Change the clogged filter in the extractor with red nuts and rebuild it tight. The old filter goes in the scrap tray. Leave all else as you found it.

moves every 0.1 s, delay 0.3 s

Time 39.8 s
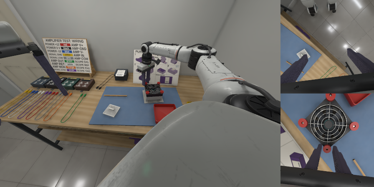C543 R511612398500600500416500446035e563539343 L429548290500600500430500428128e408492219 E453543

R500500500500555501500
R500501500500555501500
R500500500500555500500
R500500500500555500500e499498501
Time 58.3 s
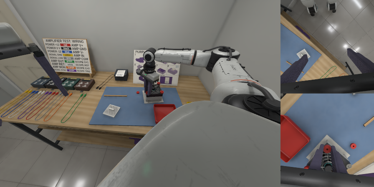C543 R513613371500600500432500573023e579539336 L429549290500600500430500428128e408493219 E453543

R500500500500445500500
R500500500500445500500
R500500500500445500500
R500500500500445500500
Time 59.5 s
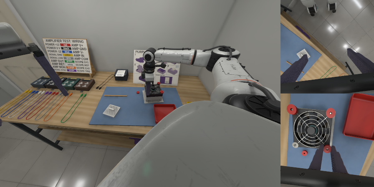C543 R513613371500600500511500401023e579538336 L429549290500600500430500428128e408493219 E453543

R500500500500445500500
R500500500500445500500
R500500500500445500500
R500500500500445500500
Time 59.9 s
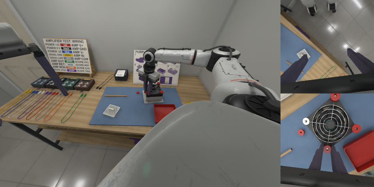C543 R513613371500600500581500442023e579538336 L429549290500600500430500428128e408493219 E453543

R500500500500447500500
R500500500500454500500
R500500500500463500511
R500500500500479500500e500497501
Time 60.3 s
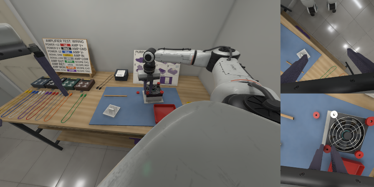C543 R513613371500600500598500521023e580539336 L429549290500600500430500428128e407493219 E453543

R500500500500493500500
hold
R500500500
hold
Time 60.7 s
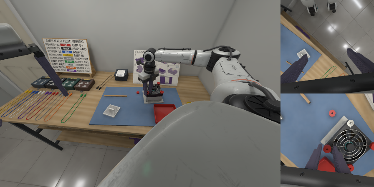C543 R513613371500600500579500561034e580538336 L429549290500600500430500428128e407493219 E453543

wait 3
R500500500500515500500
R500500500500531500500
R500500500500543500500
R500500500500550500500
R500500500500554500500
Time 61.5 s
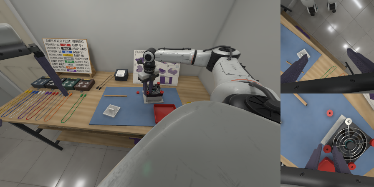C543 R513613371500600500588500548034e579538336 L429549290500600500430500428128e407493219 E453543

R500500500500555500500
R500500500500555500500e500498501
R500500500500555500500
R500500500500554500500
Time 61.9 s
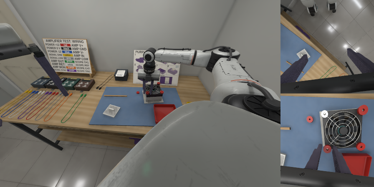C543 R513613371500600500597500474034e580539336 L429549290500600500430500428128e407493219 E453543

R500500500499554500500
R500500500500555500500
R500500500500555500500e500498501
R500500500500555500500
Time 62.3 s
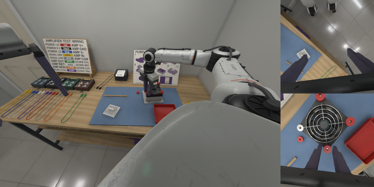C543 R513613371500600500546500411034e580539336 L429549290500600500430500428128e407493219 E453543

R500500500500555500500
R500501499499555500500
R500500500500555500500
R500499500500554500500
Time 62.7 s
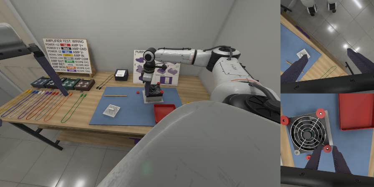C543 R513613372500600500465500406034e580538336 L429549290500600500430500428128e408493219 E453543

R500500500500554500500e500497501
R500500500500555500500
R500500500500555500500
R500501500500555500500
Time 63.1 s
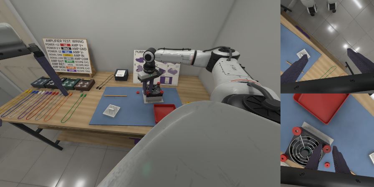C543 R513613371500600500407500463034e579539336 L429549290500600500430500428128e408493219 E453543

R500500500500555500500
R500499500500554500500
R500500500500553500500
R500500500500547501500e501497500 Le501500500
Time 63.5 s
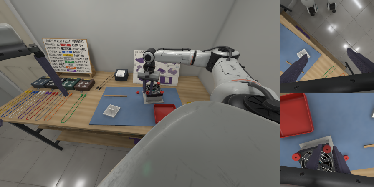C543 R513613371500600500410500544034e579539336 L429549290500600500430500428128e407493219 E453543

R500500500500537501500
R500499500500521500500
R500500500
hold
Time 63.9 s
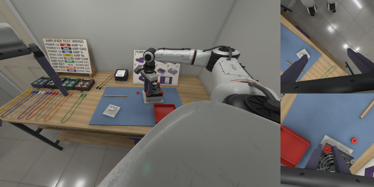C543 R513613371500600500464500593034e579538336 L429549290500600500430500428128e408493219 E453543

R500500500500500500466
hold
hold
hold
R500500500500497500500
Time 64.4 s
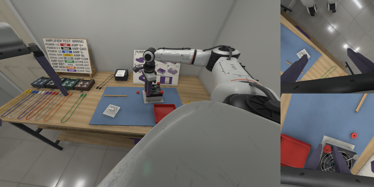C543 R513613371500600500476500597034e579538336 L429549290500600500430500428128e408492219 E453543

R500500500500485500500
R500500500500470500500
R500500500500457500500
R500500500500450500500
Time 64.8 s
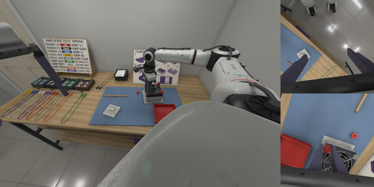C543 R513613371500600500474500597025e579538336 L429549290500600500430500428128e408492219 E453543

R500500500500446500500
R500500500500445500500
R500500500500445500500e501497501
R500500500500445500500
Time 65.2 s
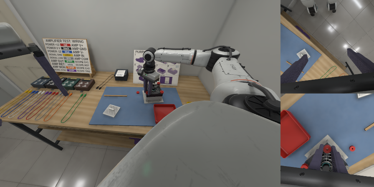C543 R513613371500600500424500565025e579539336 L429549290500600500430500428128e408492219 E453543

R500500500500445500500
R500500500500445500500
R500500500500446500500
R500500500500446500500
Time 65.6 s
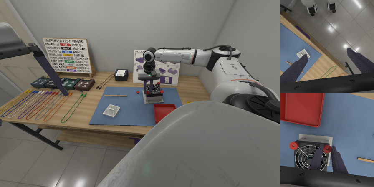C543 R513613371500600500401500487025e579538336 L429549290500600500430500428128e408492219 E453543

R500500500500445500500
R500500500500445500500e499497501
R499500500500445500500
R499500500500445500500
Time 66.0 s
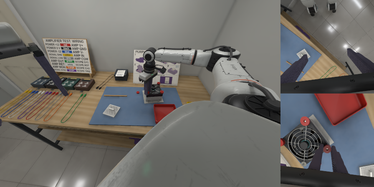C543 R513613371500600500442500418025e580539336 L429549290500600500430500428128e408492219 E453543

R500500500500445500500
R500500500500445500500
R500500500500445500500
R500500500500445500500
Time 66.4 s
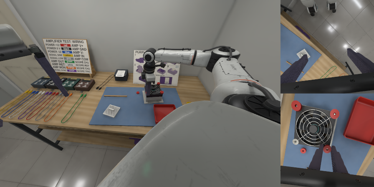C543 R513613371500600500522500402025e579539336 L429549290500600500430500428128e407493219 E453543

R500500500500445500500e500498501
R500500500500445500500
R500500500500446500500
R500500500500447500500
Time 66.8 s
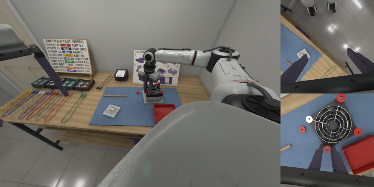C543 R513613371500600500592500460025e580539336 L429549290500600500430500428128e407493219 E453543

R500500500500453500500
R500500500500463500510
R500500500500479500500
R500500500500493500500
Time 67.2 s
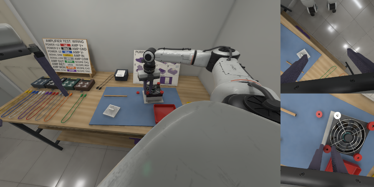C543 R513613371500600500592500539025e579539336 L429549290500600500430500428128e408493219 E453543

hold
hold
hold
hold
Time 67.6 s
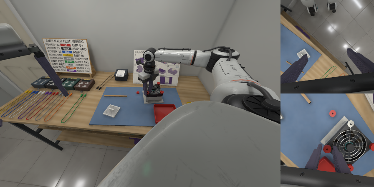C543 R513613371500600500579500562035e579539336 L429549290500600500430500428128e408493219 E453543

R500500500500515500500
R500500500500531500500e501497501
R500500500500543500500
R500500500500551500500
R500500500500554500500
R500500500500555500500
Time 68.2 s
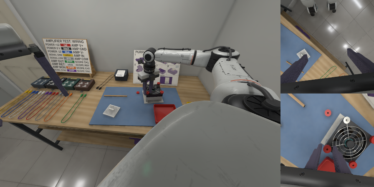C543 R513613371500600500591500542035e579539336 L429549290500600500430500428128e408493219 E453543

R500500500500555500500
R500500500500555500500e500498501
R500500500500555500500
R500500500500555500500
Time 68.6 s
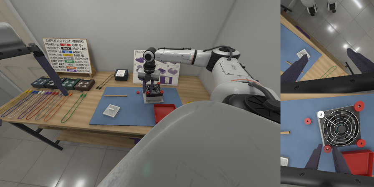C543 R513613371500600500593500464035e580539336 L429549290500600500430500428128e408492219 E453543

R501501500499554499500
R500500500499554500500
R499499500500555500500e500498501
R500500500500555500500
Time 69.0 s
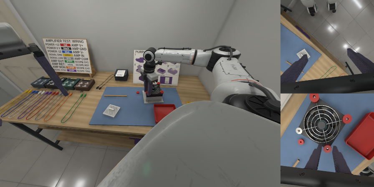C543 R513613371500600500536500407035e580538336 L429549290500600500430500428128e408492219 E453543

R500500500500555500500
R501501500500555500500
R500500500500554500500
R499499500500554500500e500498501
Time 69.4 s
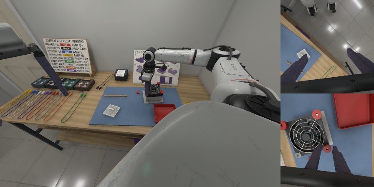C543 R513613371500600500446500416035e579538336 L429549290500600500430500428128e408492219 E453543

R500500500500555500500
R500500500500555500500
R500500500500555500500
R500500500500555500500
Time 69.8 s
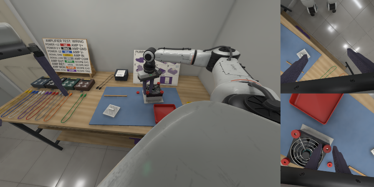C543 R513613371500600500404500473035e579538336 L429549290500600500430500428128e408492219 E453543

R500500500500555500500
R500500500500553500500e500497500 Le501500500
R500500500500546500500
R500500500500537501500
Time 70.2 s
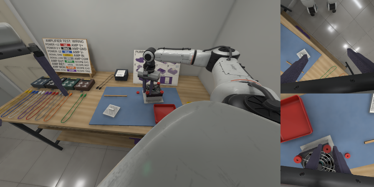C543 R513613371500600500415500553035e579539336 L429549290500600500430500428128e408492219 E453543

R500501500500521500500
R500500500500507500500
hold
R500500500500500500465
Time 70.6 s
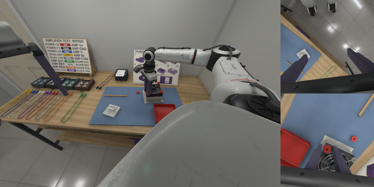C543 R513612371500600500470500595035e579538336 L429548290500600500430500428128e408492219 E453543

hold
hold
hold
hold
hold
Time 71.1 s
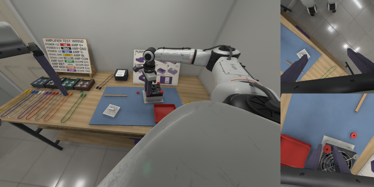C543 R513612371500600500476500597035e579538336 L429548290500600500430500428128e408492219 E453543

R500500500500497500500
R500500500500485500500
R500500500500471500500
R500500500500458500500
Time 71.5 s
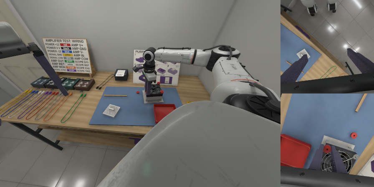C543 R513612371500600500476500597023e579538336 L429548290500600500430500428128e408492219 E453543

R500500500500449500500
R500500500500446500500
R500500500500445500500e501497500
R500500500500445500500
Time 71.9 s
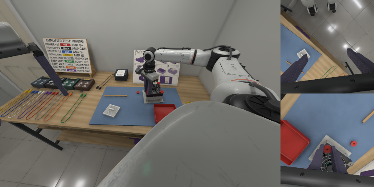C543 R513612371500600500439500579023e579538336 L429548290500600500430500428128e408492219 E453543

R500500500500445500500
R500500500500445500500
R500500500500445500500
R500500500500446500500
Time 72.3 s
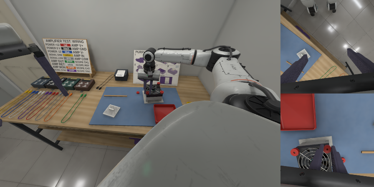C543 R513613371500600500400500509023e579538336 L429549290500600500430500428128e408492219 E453543

R500500500500446500500
R500500500500445500500e500498501
R500500500500445500500
R500500500500445500500
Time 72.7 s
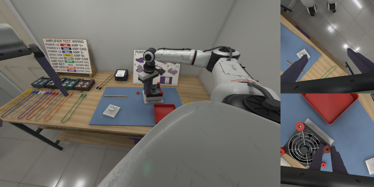C543 R513613371500600500426500432023e580539336 L429549290500600500430500428128e408492219 E453543

R500500500500445500500
R499500500500445500500
R500500500500445500500e499497501 Le501500500
R500500500500445500500
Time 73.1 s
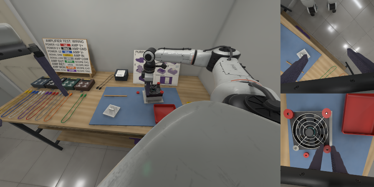C543 R513613371500600500501500400023e580539336 L429549290500600500430500428128e408492219 E453543

R500500500500445500500
R500500500500445500500
R500500500500446500500
R500500500500446500500
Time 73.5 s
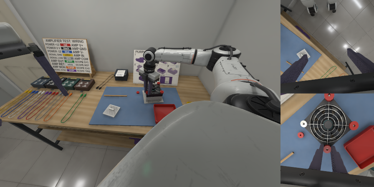C543 R513612371500600500575500434023e579538336 L429549290500600500430500428128e408492219 E453543

R500500500500446500500
R500500500500453500500
R500500500500463500511e500497501
R500500500500479500500 Le499503501
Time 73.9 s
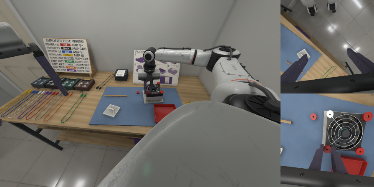C543 R513612371500600500599500510023e579538336 L429549290500600500430500428128e408492219 E453543

R500500500500493500500
hold
hold
hold
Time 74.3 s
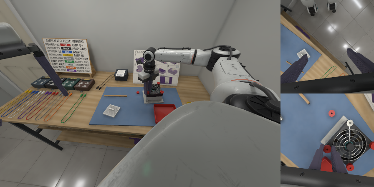C543 R513613371500600500579500561023e579538336 L429549290500600500430500428128e408493219 E453543

hold
hold
R500500500500515500500
R500500500500531500500
R500500500500543500500
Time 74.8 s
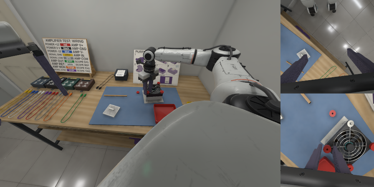C543 R513612371500600500579500561034e579538336 L429548290500600500430500428128e408492219 E453543

R500500500500551500500e500498501
R500500500500554500500
R500499500500555500500
R500500500500555500500
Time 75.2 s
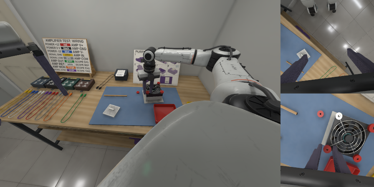C543 R513612371500600500599500515034e579538336 L429548290500600500430500428128e408492219 E453543

R500500500500554500500
R500500500500554500500
R500500500500555500500e499498501
R500500500500555500500
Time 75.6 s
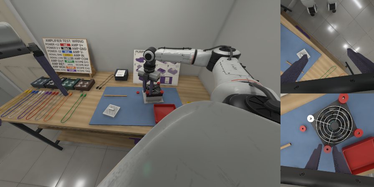C543 R513612372500600500578500437034e580538336 L429549290500600500430500428128e408493219 E453543

R499500500500555500500
R500501499499555500500
R500500500499555500500
R501500500500555500500e500498501
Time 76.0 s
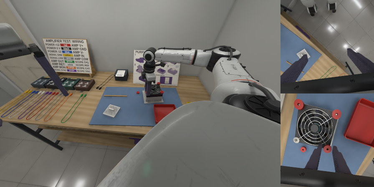C543 R513613371500600500495500400034e580539336 L429549290500600500430500428128e407493219 E453543

R500500500500554500500
R500500500500554500500
R500500500500555500500
R500500500500555500500
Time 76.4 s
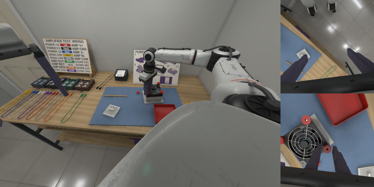C543 R513613371500600500430500429034e579538336 L429549290500600500430500428128e407493219 E453543

R500500500500555500500
R500500500500555500500e500498501
R500500500500555500500
R500500500500554501500
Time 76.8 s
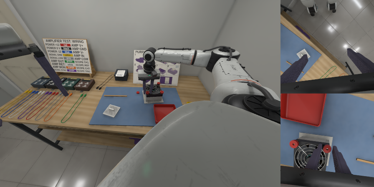C543 R513613371500600500401500515034e579539336 L429549290500600500430500428128e407493219 E453543

R500500500500553500500
R500500500500547500500
R500500500500537500500
R500500500500521500500
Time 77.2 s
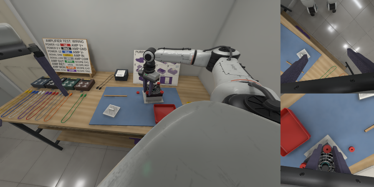C543 R513613371500600500436500577034e580539336 L429549290500600500430500428128e408493219 E453543

hold
hold
R500500500500500500466
hold
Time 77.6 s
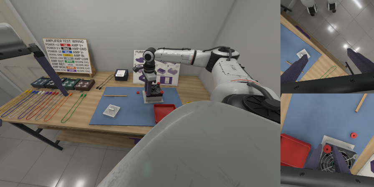C543 R513613371500600500476500597034e579539336 L429549290500600500430500428128e408493219 E453543

hold
hold
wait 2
R500500500500497500500
R500500500500485500500e501496500 Le501500500
